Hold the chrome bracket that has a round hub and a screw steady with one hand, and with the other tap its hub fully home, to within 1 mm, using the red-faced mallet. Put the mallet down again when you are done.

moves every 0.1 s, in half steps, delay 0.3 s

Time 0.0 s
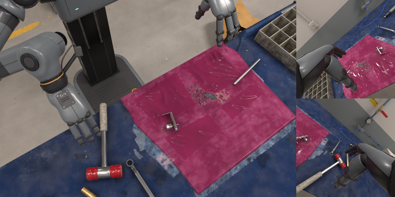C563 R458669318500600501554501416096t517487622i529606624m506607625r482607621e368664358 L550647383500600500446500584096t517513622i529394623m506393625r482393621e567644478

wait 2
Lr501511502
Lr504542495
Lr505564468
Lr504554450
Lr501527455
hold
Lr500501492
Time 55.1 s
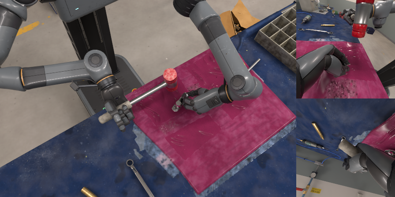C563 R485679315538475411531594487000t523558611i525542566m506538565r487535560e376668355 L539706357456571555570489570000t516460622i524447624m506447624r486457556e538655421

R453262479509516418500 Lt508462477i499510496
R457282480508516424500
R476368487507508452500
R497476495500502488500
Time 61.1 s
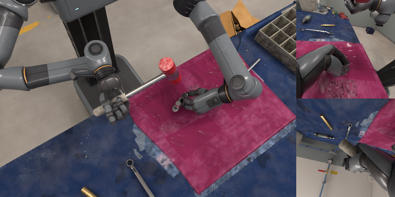C563 R478658316511455411548580465000t524557612i525543566m506542566r487536562e379668354 L539706357456571555570489570000t517460622i524446624m506447623r486457556e538655421

R471414515502514466500t503510493i500500493m500502496r500501492
R497502506500506498500
R533636500496502544500
R561752499491502584500t501504499i500500497m500506502r500504498
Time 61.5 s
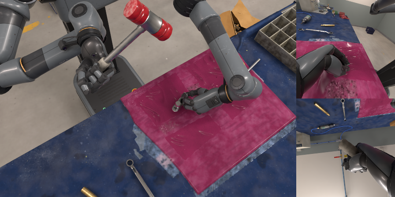C563 R466626321479459411569558457000t524558611i525542566m506536564r487535561e386665351 L539706357456571555570489570000t517460622i524446624m506447623r486457556e539655422

R571800503489500604500t502507497i500499496m500507503r500504499
R568794506489498602500t503510493i500499494r500505500
R526614505497498538500t503512492i500500493m500506501r500504498e525524509
R470370497509498453500t503512492m500503498r500502496e466458486
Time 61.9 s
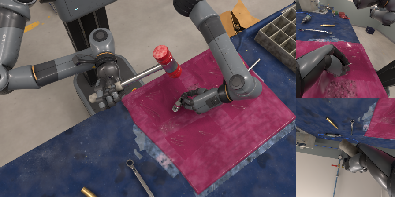C563 R475663322498449414538579452000t524558611i525542566m506538565r487536562e387670353 L539706357456571555570489570000t517460622i524446624m506447623r486457556e539655422

R436232492515500409500t503513491i500500493m500500494r500501492
R428190495516500393500t501502501i500499497m500494496r500499494
R440244497513498409500t501504499i500498496m500493497r500501492
R470368497507498450500t502507496i500497495m500493497r500501492
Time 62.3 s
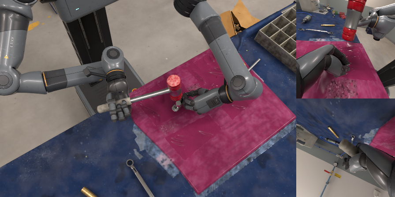C563 R477667322502448415533581451000t525559610i525543566m506545567r487538563e390675354 L539706357456571555571489570000t517460622i524447624m506447623r486457556e538655422

R505512495500502500500i500498494m500494496r500501492
R542666495492502555500t502510494i500499493m500498495r500501492
R563768499489502592500t502510493i500500493m500503496 Lt507462477i499511495m500520489
R569802502489500604500
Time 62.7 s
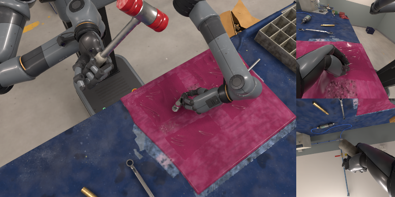C563 R466626322479459411569558457000t524557612i525542566m506537565r487535562e387664350 L539706357456571555570489570000t517460622i524446624m506447623r486457556e538655421

R562774505489498594500t501503500i500500498m500506502r500504498e557562521
R516568503498498522500t501506497i500500496m500507503r500504499e516510503
R464330495511498441500t502510494i500499495r500504499e458454484
R434218494516500403500t502510493i500499493m500506501r500504498e447432478
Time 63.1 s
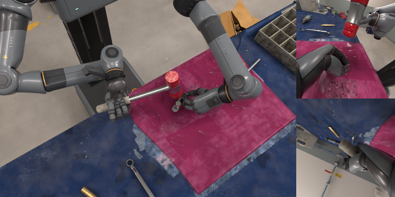C563 R480682323511447416518585450000t524558611i525542566m506537564r487535561e389675354 L539706357456571555570489570000t517460622i524447624m506447623r486457556e538655422

R427194497516500393500t502511493i500500493m500504498r500503496e478434478
R443262498512500415500t502511492m500501495r500502494
R476394498505498460500
R515546495498500512500t500502501i500498498m500494497r500501495
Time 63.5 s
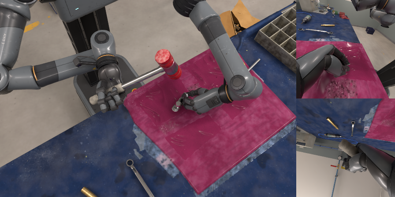C563 R474656322495450414543577453000t524558611i525543567m506543567r487537563e386670353 L539706357456571555570489570000t517460622i524446624m506447624r486457556e538655421

R547694497492502564500t501504499i500498496m500493497r500502494
R565782500488502597500t501507496i500497495m500493497r500502493
R569804502489500606500i500498494m500494496r500501493
R556744506491498584500t502510493i500499493m500498495r500501493e554558518
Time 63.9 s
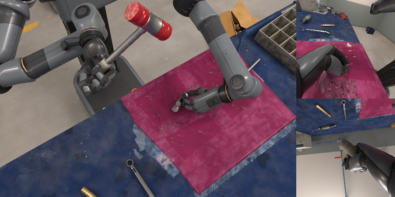C563 R469636321484455412561565455000t524557612i525543567m506542566r487536562e386665351 L539706357456571555570489570000t517460622i524446624m506447624r486457556e538654421

R504520503501498506500t502511493i500500493m500503496e504500499
R454300494513498429500e452446483
R432204494517500397500t501505499i500500497m500507503r500504499e449426476
R428194495516500393500t501508496i500499496m500507503r500505500e484432477
